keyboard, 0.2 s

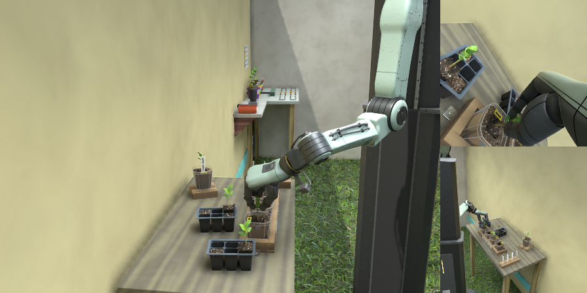R 95 507 1147, -7 91 41, -98 -15 16, 0, tips 19 43 148, 21 70 150, 8 52 84, -14 49 75. Base. Camera 633, -1 27 96, 100 3 0

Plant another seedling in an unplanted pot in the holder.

> z4 thumb -1 -4 0 index -1 4 0
